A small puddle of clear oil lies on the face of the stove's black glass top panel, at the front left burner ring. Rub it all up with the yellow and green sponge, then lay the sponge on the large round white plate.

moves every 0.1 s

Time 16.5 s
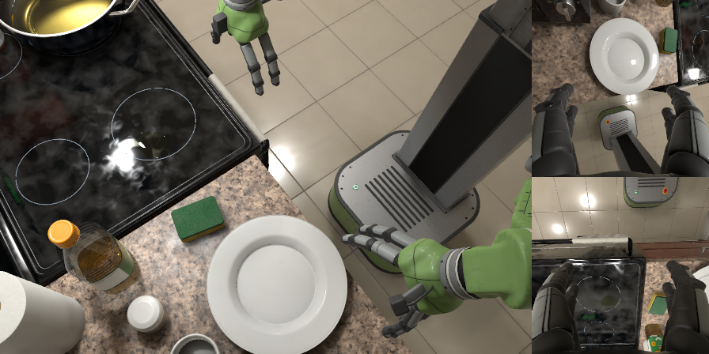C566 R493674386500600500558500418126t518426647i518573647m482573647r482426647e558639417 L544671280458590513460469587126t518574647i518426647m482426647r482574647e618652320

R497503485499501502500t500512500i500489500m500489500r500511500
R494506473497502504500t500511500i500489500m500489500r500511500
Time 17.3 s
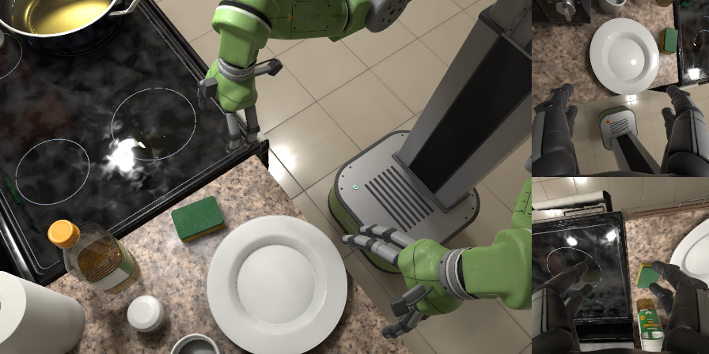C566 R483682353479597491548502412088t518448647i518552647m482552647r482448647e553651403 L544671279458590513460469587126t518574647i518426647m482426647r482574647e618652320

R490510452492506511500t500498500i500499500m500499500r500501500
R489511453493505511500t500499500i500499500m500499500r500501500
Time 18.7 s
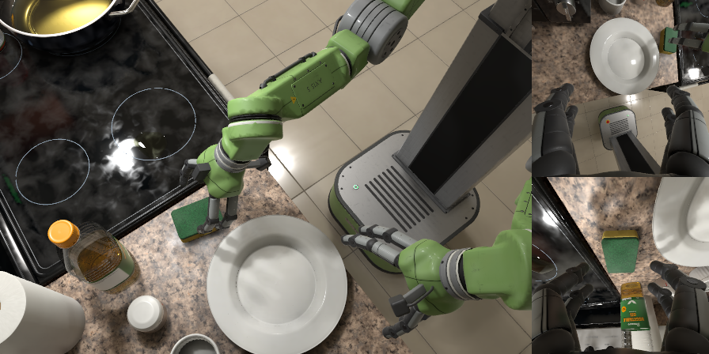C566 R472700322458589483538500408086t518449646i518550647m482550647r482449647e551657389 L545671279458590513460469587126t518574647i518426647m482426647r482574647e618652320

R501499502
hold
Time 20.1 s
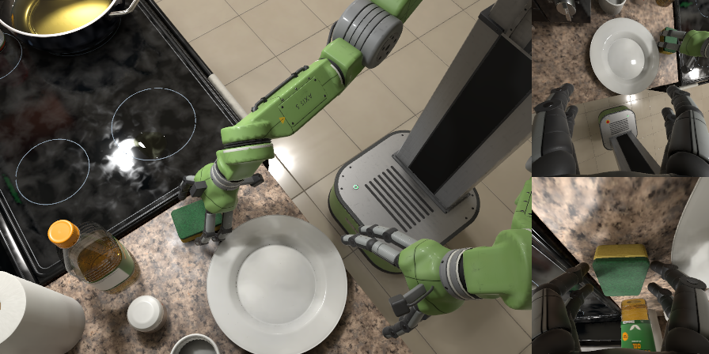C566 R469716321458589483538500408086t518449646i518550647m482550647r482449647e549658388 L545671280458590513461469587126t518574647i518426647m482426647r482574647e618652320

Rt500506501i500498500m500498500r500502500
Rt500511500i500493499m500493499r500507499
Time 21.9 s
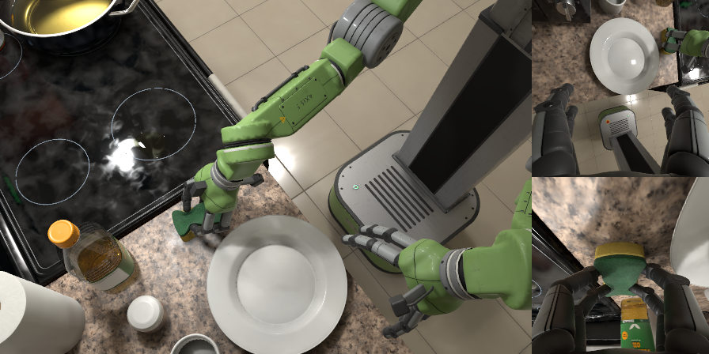C566 R469715321458589483538500408037t518473647i518526646m482523646r482477646e549658388 L545671279458590513461469587126t518574647i518426647m482426647r482574647e618652320

R500478503t500503500m500499500
R495466509i500496499m500499499r500501499
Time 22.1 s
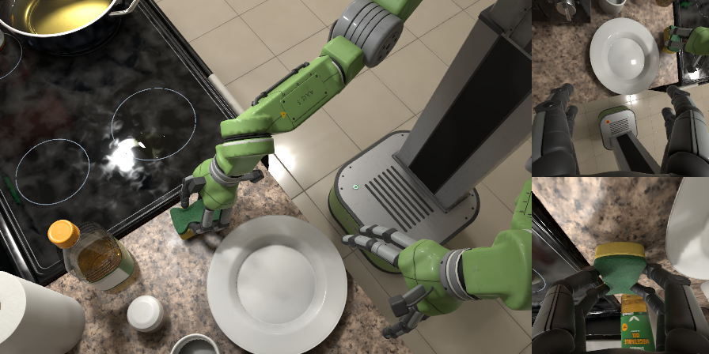C566 R469709321458589482538500408040t518472647i518528647m482525647r482475647e549658388 L544671279458590513461469587126t518574647i518426647m482426647r482574647e618652320

R490462517t500504499m500498499r500501499
R483471529t500504499i500495499m500498499
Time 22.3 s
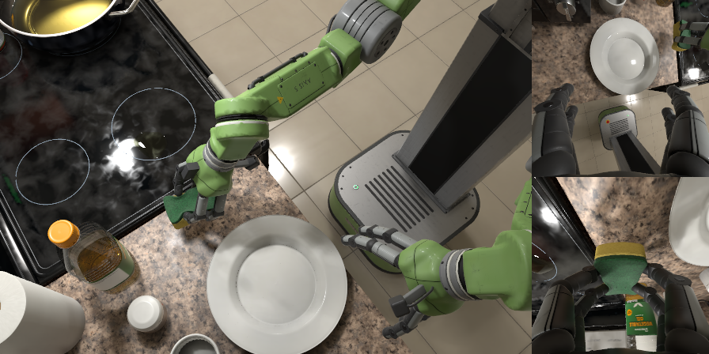C566 R466701325458589482538500408041t518472647i518529647m482526647r482474647e548657390 L545671279458590513461469587126t518574647i518426647m482426647r482574647e618652320

R476483540501500500500i500495499
R472494546t500504499
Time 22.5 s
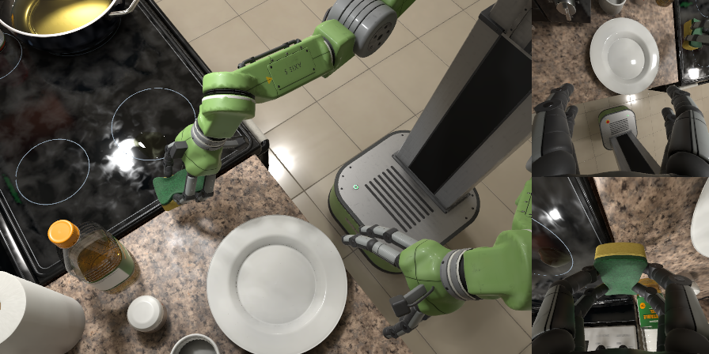C566 R462699332458589483539500408042t518472647i518530647m482527647r482473647e547657393 L545671279458590513461469587126t518574647i518426647m482426647r482574647e618652320

R471499546500499500500
R472501546t500504499m500497500r500503500
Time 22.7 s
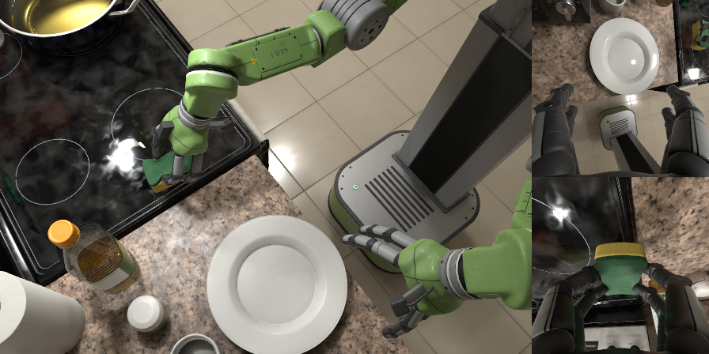C566 R455699344458589482540500408043t518471647i518530647m482527647r482473647e544658398 L544671280458590513461469587126t518574647i518426647m482426647r482574647e618652320

R473501546
R474505545501500500500
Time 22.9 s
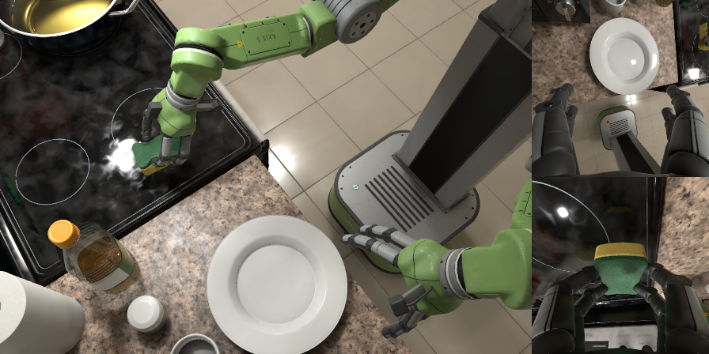C566 R449700354458589482540500408043t518471647i518530647m482528647r482472647e542658402 L544671280458590513461469587126t518574647i518426647m482426647r482574647e618652320

R475510542r500503499
R481518532i500494499
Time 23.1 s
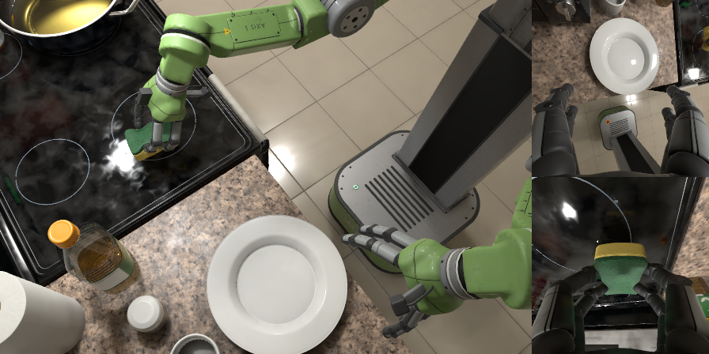C566 R443703363459589483540500408043t518471647i518530647m482528647r482472647e539658406 L544671280458590513461469587126t518574647i518426647m482426647r482574647e618652320

R489526520500500500500
R496525509
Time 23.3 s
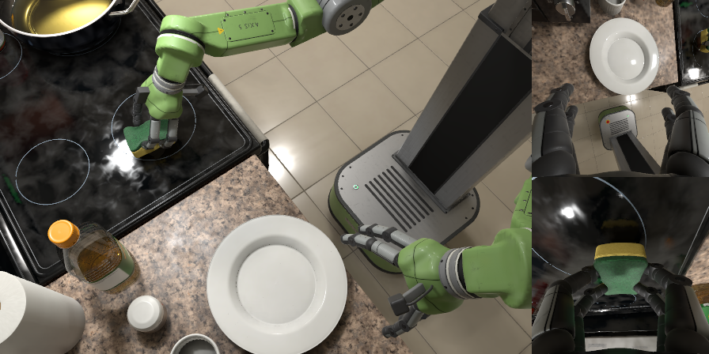C566 R441709366459590483540500408043t518471647i518530647m482528647r482472647e538659408 L544671280458590513460469587126t518574647i518426647m482426647r482574647e618652320

R500517503
R502508501i500494499
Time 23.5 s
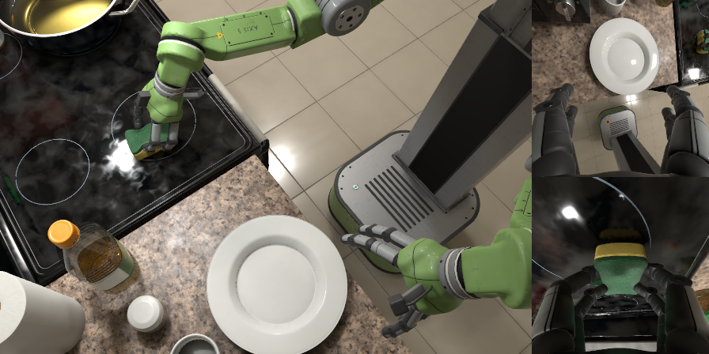C566 R441712366459589483540500408043t518471647i518530647m482528647r482472647e538660408 L544671280458590513460469587126t518574647i518426647m482426647r482574647e618652320

hold
hold
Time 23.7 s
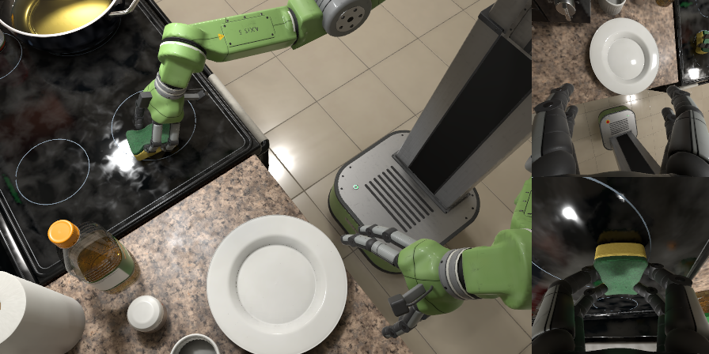C566 R441713366459589483540500408043t518471647i518530647m482528647r482472647e538660409 L544671280458590513461469587126t518574647i518426647m482426647r482574647e618652320

hold
hold
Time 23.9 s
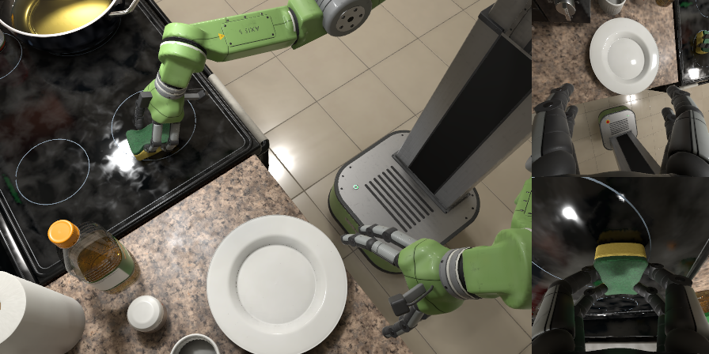C566 R441712366459589483540501408044t518471647i518530647m482528647r482472647e538660409 L544671280458590513461469587126t518574647i518426647m482426647r482574647e618652320

hold
R501499500
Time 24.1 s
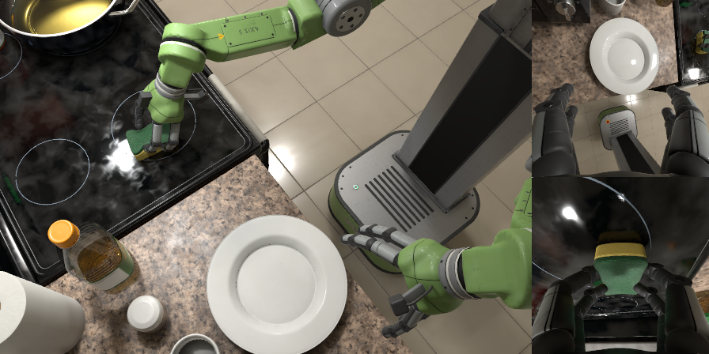C566 R441713366459589483540501408044t518471647i518530647m482528647r482472647e538660409 L544671280458590513460469587126t518574647i518426647m482426647r482574647e618652320

hold
R502499500
